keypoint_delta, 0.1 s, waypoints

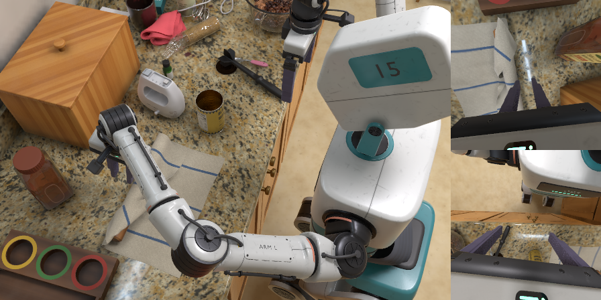R 144 829 723, 0 100 0, -42 0 -91, 128. L -293 966 534, -20 98 7, -92 -21 33, 32. Base. Camera 1946, -3 85 53, 100 4 0

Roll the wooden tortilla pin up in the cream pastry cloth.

R500500500500499500500499500 L498510500500500499500500499 B500500500
